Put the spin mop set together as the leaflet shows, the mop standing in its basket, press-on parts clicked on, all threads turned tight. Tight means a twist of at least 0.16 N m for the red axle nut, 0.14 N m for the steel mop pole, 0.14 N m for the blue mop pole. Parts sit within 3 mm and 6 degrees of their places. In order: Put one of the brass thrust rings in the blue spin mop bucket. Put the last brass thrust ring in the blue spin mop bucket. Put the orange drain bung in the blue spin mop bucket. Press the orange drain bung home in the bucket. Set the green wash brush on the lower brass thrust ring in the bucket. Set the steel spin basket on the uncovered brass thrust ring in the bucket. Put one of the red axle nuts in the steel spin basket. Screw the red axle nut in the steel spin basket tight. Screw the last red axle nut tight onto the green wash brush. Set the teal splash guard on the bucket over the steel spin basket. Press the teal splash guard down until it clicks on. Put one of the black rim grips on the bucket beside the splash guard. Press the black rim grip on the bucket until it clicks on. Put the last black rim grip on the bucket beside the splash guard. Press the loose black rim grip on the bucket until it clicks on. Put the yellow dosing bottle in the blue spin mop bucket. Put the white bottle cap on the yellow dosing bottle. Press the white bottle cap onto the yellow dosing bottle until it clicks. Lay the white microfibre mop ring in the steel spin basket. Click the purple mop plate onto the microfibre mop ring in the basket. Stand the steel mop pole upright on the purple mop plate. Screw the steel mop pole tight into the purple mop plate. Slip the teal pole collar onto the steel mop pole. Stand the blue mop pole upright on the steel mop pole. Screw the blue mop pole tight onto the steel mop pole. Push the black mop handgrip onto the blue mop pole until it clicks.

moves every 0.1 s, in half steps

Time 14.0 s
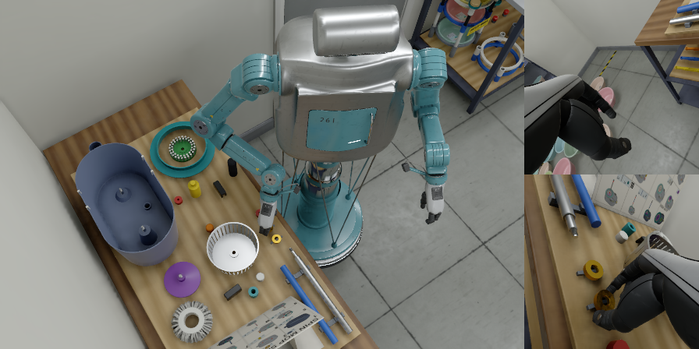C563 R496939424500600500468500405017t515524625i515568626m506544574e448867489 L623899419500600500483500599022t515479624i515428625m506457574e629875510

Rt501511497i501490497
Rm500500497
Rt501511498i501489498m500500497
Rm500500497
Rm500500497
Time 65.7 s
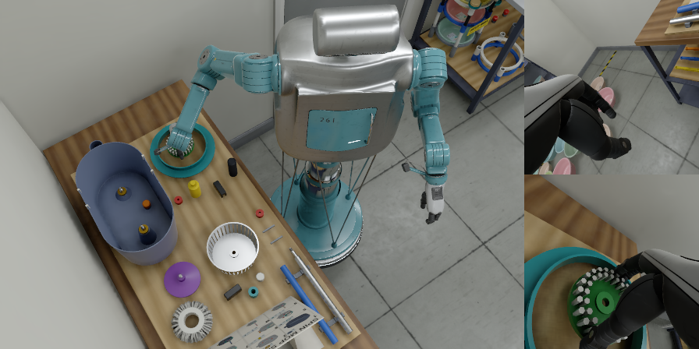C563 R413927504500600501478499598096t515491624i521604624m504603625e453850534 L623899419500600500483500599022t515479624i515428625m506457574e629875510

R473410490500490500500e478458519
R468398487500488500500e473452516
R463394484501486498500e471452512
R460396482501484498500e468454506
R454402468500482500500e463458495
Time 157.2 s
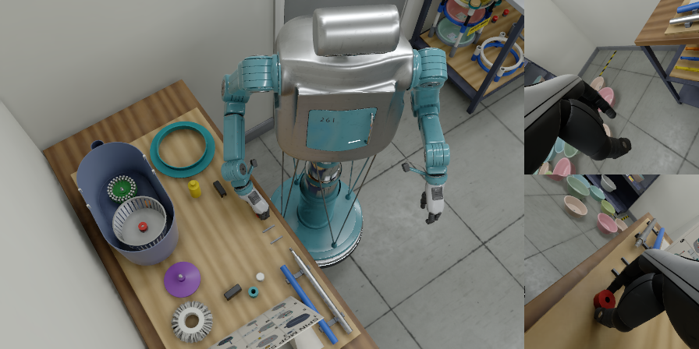C563 R488939438500600500566500425013t515528624i515568625m507544568e469868521 L623899419500600500483500599022t515479624i515428625m506457574e629875511

hold
R499488502m500500497
R496466502e498494511
R481448507500502500500e490488520
R458444514499506497500m500501498e477476525
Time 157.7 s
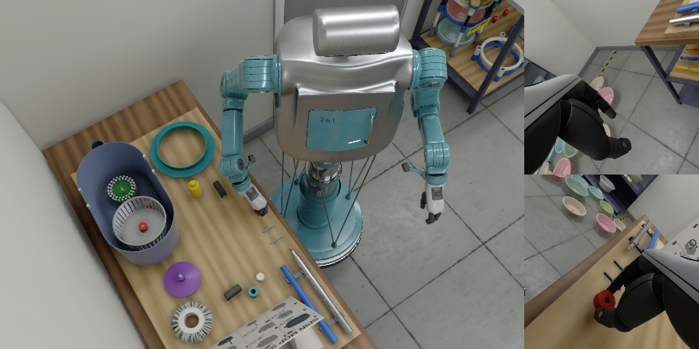C563 R486931439500600500565500424013t516528624i515567625m507544565e469867524 L623899419500600500483500599022t515479624i515428625m506457574e629875511

R435444525501508498500e465464532
R416442532500512500500
R406440535500514500500
R404440536500514500500
R404440536500514500500e471450534
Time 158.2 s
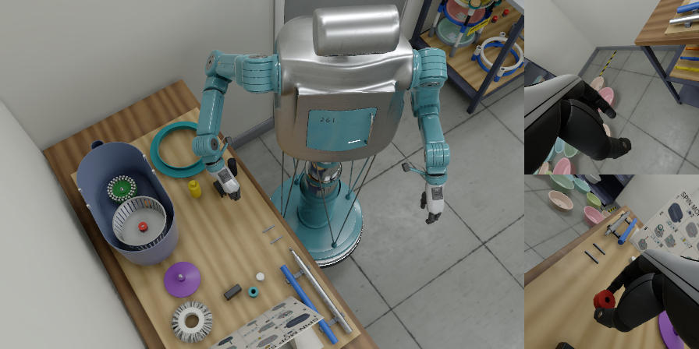C563 R462915448501600500556500417013t516528624i515567625m507545563e458854534 L623899419500600500483500599022t515479624i515428625m506457574e629875511

R403442533500514500500e479454529
R401442529500516500500e494474520
R398442526502520501500e512500507
R398444523502524501500e513512499
R396446519500528500500e493500496
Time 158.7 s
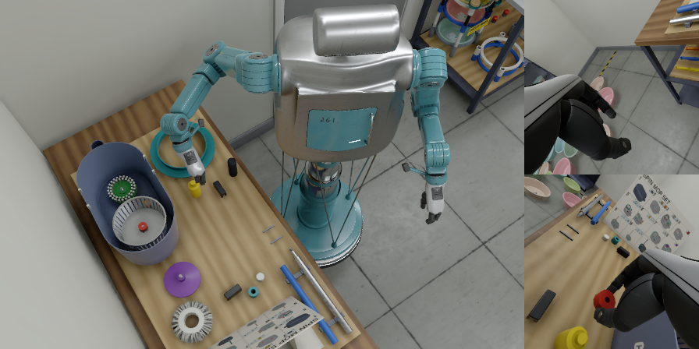C563 R435900455501600500540500408013t516528624i515567625m507545563e457849538 L623899419500600500483500599022t515479624i515428625m506457574e629875511

R394448514500532500500
R393450508502534501500
R393452501502538501500e471508472
R392452495501542503500e470514465
R391454493501544503500
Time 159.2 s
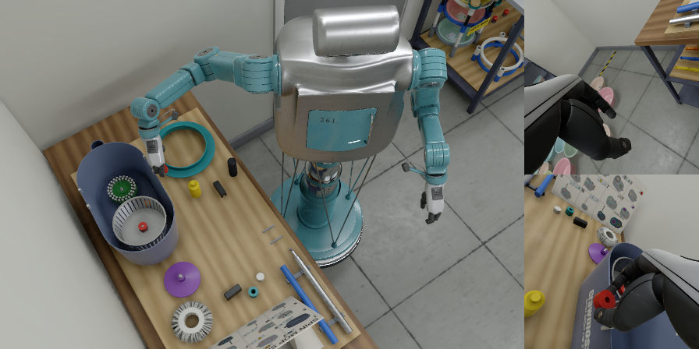C563 R406886456501600500506500400013t516528624i515567625m507545563e450849533 L623899419500600500483500599022t515479624i515428625m506457574e629875510

R389456489502546501500
R392464488500550500500
R398474490499554502500
R409486494501558503500
R423500498502558501500
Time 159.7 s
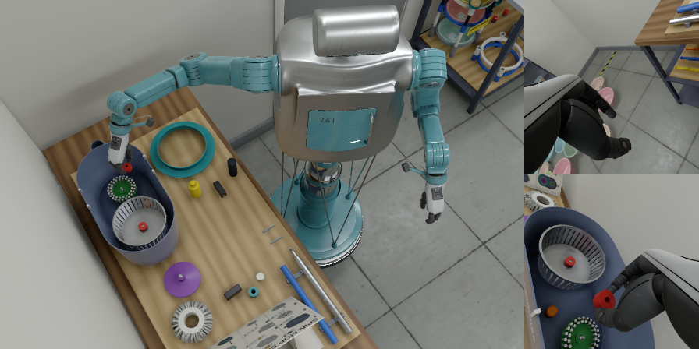C563 R380879454501600500458500409013t516528624i515567625m507545563e439845524 L623899419500600500483500599022t515479624i515428625m506457574e629875510

R437516503502558501500
R450528504501558503500
R462538507501560503500
R473548509501560503500
R479554510502558501500
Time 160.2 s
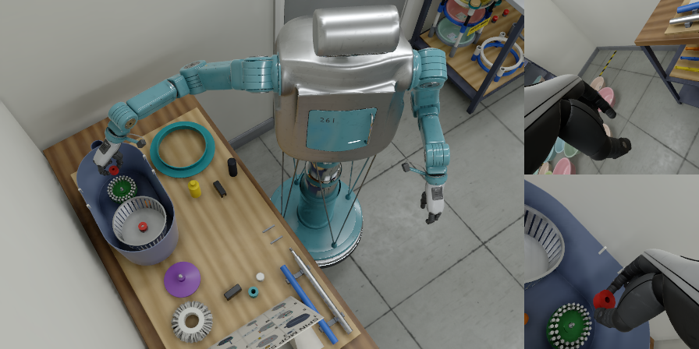C563 R368888456501600500417501444013t516528624i515567625m507545563e439849519 L623899419500600500483500599022t515479624i515428625m506457574e629875510

R483556513502556501500
R484562514502556501500
R487572513500556500500
R489576510499546502500
R491574506501532503500
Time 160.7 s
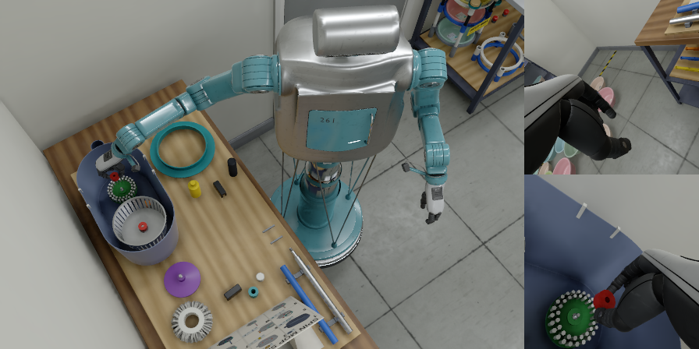C563 R365906459501600500401501488013t516528624i515567625m507545563e444859510 L623899419500600500483500599022t515479624i515428625m506457574e629875510

R495570504502518501500
R499566502500510500500
R500550500
R500524500
hold
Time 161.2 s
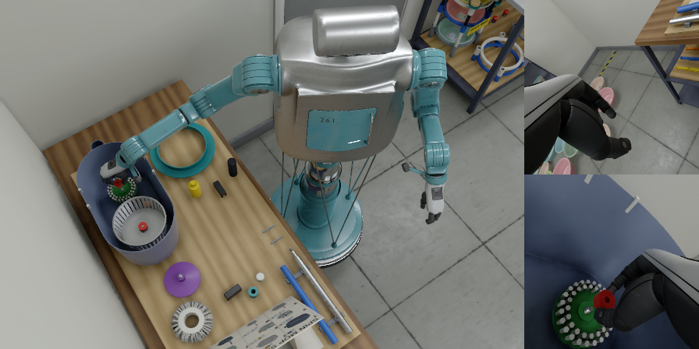C563 R364918459501600500400501494013t516528624i515567625m507545563e446863505 L623899419500600500483500599022t515479624i515428625m506457574e629875510

hold
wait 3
R501500503t500510497
hold
hold
hold
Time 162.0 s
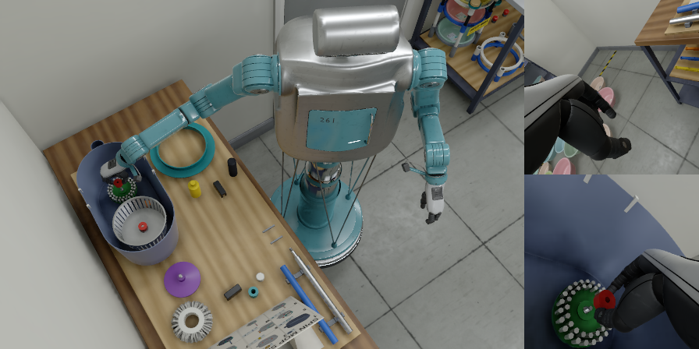C563 R364918459501600500400501494013t515528624i515567625m507545563e446863505 L623899419500600500483500599022t515479624i515428625m506457574e629875510

R501516498
R503530499502500501500
R503532499
R501528498
R501528498
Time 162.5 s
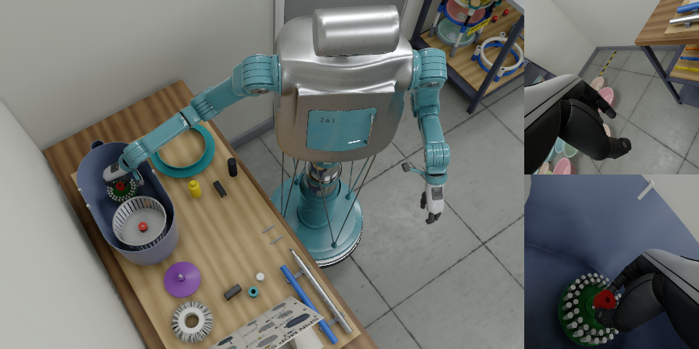C563 R365925459500600501400500494013t515528624i515567625m507545563e447864503 L623899419500600500483500599022t515479624i515428625m506457574e629875510

R500524500
R500514500
hold
hold
hold
R500500500e488486511
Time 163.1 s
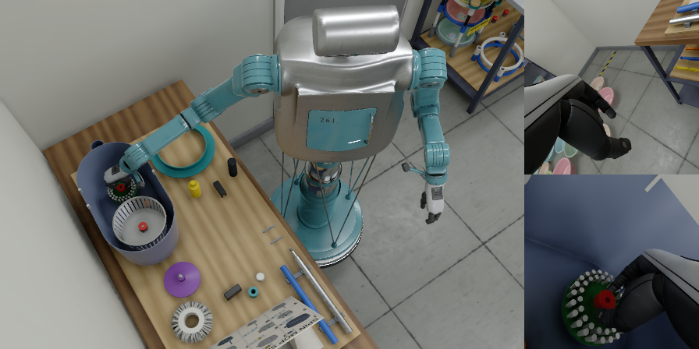C563 R365928459500600501400500494013t515528623i515567625m507545563e447865502 L623899419500600500483500599022t515479624i515428625m506457574e629875510

Re470468526
Re458454533
Re453448529
Re453444522
Re453442515
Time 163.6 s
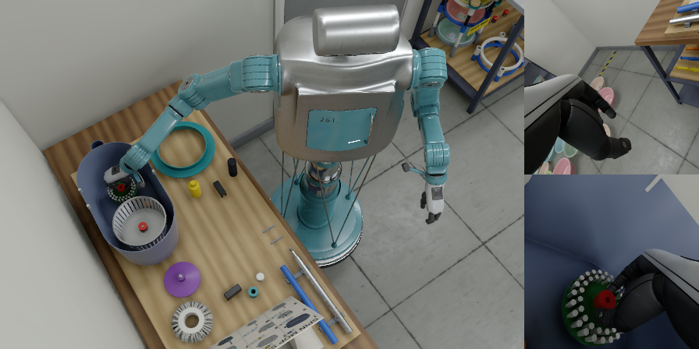C563 R365928459500600501400500494013t515528623i515567625m507545563e437853509 L623899419500600500483500599022t515479624i515428625m506457574e629875511

R501500498e455442504
Re469458500
R500500500
hold
hold
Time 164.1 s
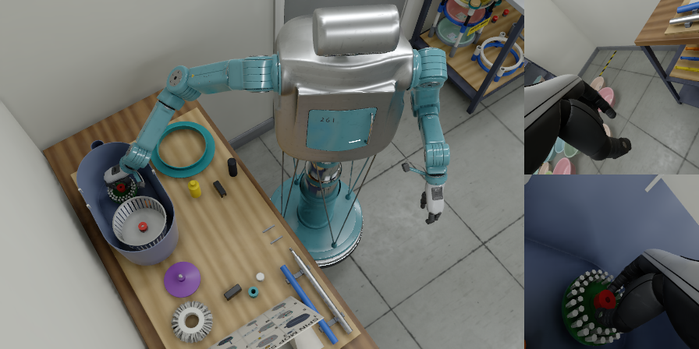C563 R365928459500600501400500494013t515528623i515567625m507545563e431845510 L623899419500600500483500599022t515479624i515428625m506457574e629875511

R500500500501544498500
R501500498500588500500t501511497
R499500497500606500500e507542410
R499500497500606500500
R498500499502592501500
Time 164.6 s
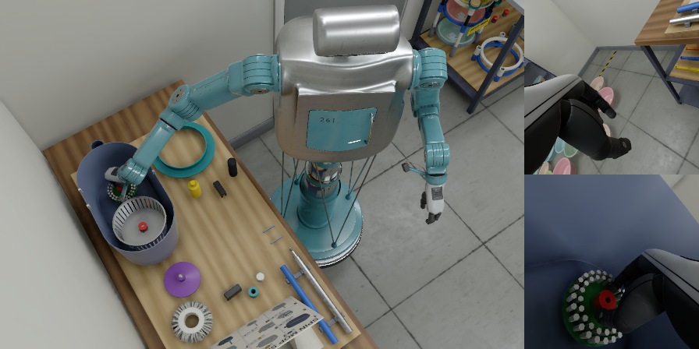C563 R365928459501600500420501560013t514528623i515567625m507545563e433853493 L623899419500600500483500599022t515479624i515428625m506457574e629875510

R498500499502576501500
R498500499500566500500t502510498i501490498
R500500500501542498500t501504499i501496499
R500500500501510498500t500499500i500501500
R497500501500472500500
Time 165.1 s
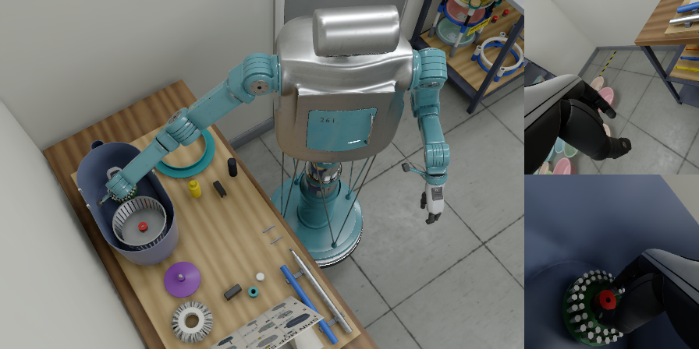C563 R365928459501600500455501589014t514527623i515568625m507545563e432851473 L623899419500600500483500599022t515479624i515428625m506457574e629875510

R499500502496442500500
R500498504495424497500
R498498503496410495500e495486613
R497498501496402495500i500499500
R497498501498398496500t499502500
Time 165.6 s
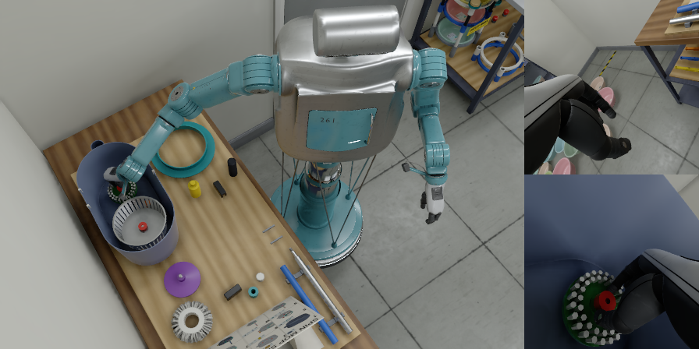C563 R364928459505600499408505538017t514525624i515569625m507545563e432850500 L623899419500600500483500599022t515479624i515428625m506457574e629875510

R497500501498398499500t501502500m499499511
R498500499498398499500t502506499i501494499m499499509e482448548
R499498497498410499500t502511498i502489498m500500504
R498498499497448501500i502488497m500500497
R498498499497482501500t500511498i502488497
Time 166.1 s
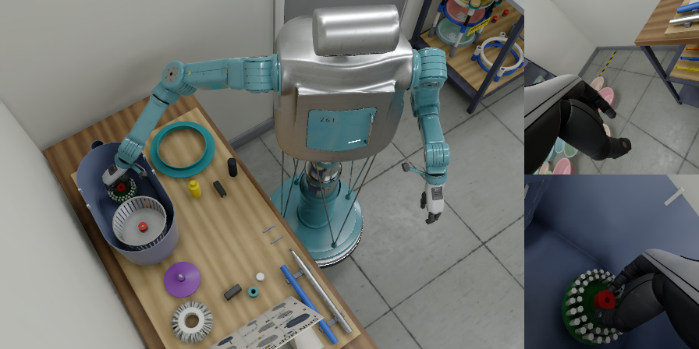C563 R364928459505600502408506462013t516527624i516567625m506544569e428839511 L623899419500600500483500599022t515479624i515428625m506457574e629875510

R498498499t500512497i501488497m500500497
Rm500500497
Rm500500497
Rm500500497
R500498500500502500500
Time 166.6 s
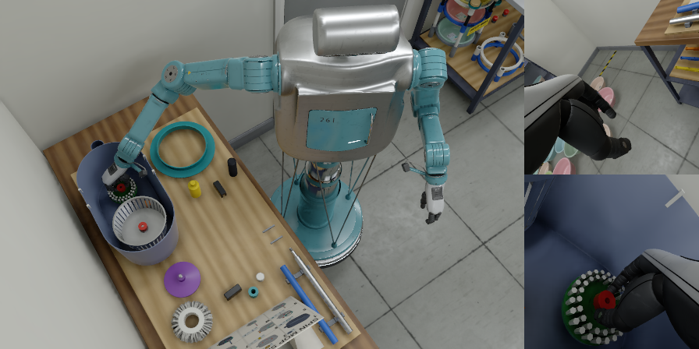C563 R364928459505600502408506461013t515527624i515566625m506543565e428839511 L623899419500600500483500599022t515479624i515428625m506457574e629875511

R500500500500530500500
R500500500500572500500m500501499
R499498502500598500500e521552463
R499498502502604501500
R499498502502604501500
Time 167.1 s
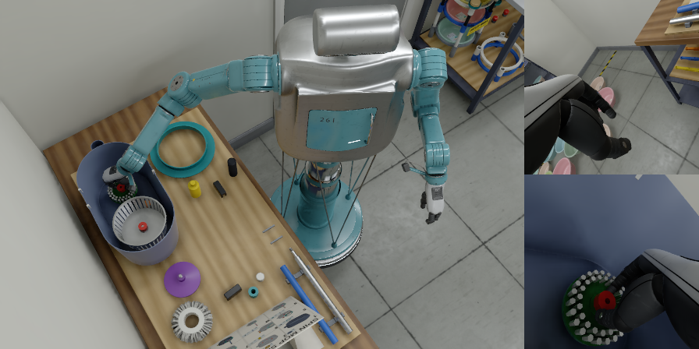C563 R364928459506600498403506522013t514527624i515566625m506544563e432849504 L623899419500600500483500599022t515479624i515428625m506457574e629875511

R499498502502604501500
R501498503502598501500
R499498502502592501500
R500498500502574501500t502508498i501494498
Rt501502500i500499500
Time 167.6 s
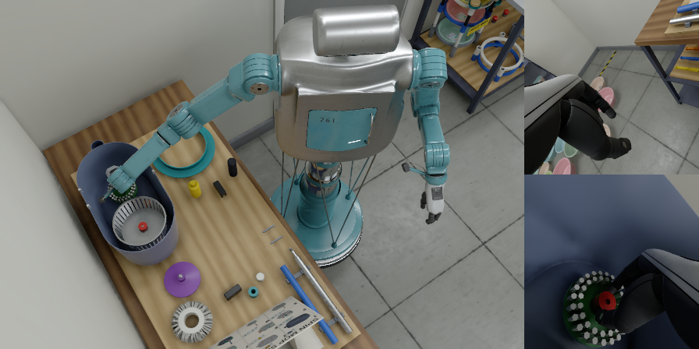C563 R364928459502600495453505588013t513526624i515566625m506544563e432851477 L623899419500600500483500599022t515479624i515428625m506457574e629875511

R500498500500490500500t501499500i500501500
R499498502500444500500t501498500i500501500
R499500502500414500500e500506612
R500500500501402498500
R500500500501398498500t499502500
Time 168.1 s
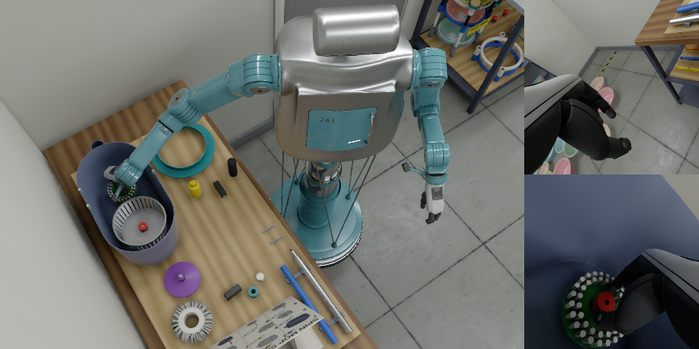C563 R364928459504600498416505555018t514523624i515568625m506544563e432852495 L623899419500600500483500599022t515479624i515428625m506457574e629875511

R501502498498398499500
R501502498498398499500t501500500i500498500m500499511
R501500498498396499500i499496500e481448552
R501500498498408499500t501504500i500498500
R500500500498448499500t501508499i501494499m500501501
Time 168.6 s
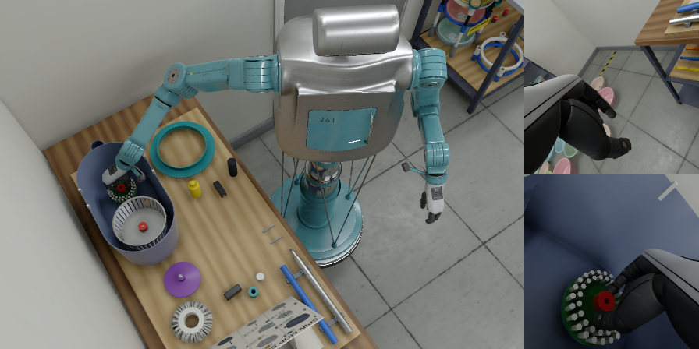C563 R364928459505600502406506467016t515524624i515567626m506543573e428841510 L623899419500600500483500599022t515479624i515428625m506457574e629875511

Rt501513497i502490497m500500497
Rt501513497i502489497
Rt501513497i501488497m500500497
R500500500500512500500m500500497
R500500500500550500500m500500497
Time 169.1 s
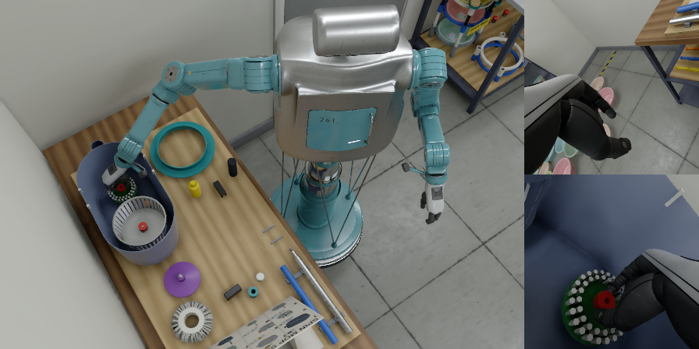C563 R364928459505600502407506463013t515527624i515566625m506544569e428840511 L623899419500600500483500599022t515479624i515428625m506457574e629875510

R499500502500586500500i502488497m500500497
R499498502502604501500e518550452
R499500502502606501500t502513497m500500497
R499500502502606501500
R501498503502602501500
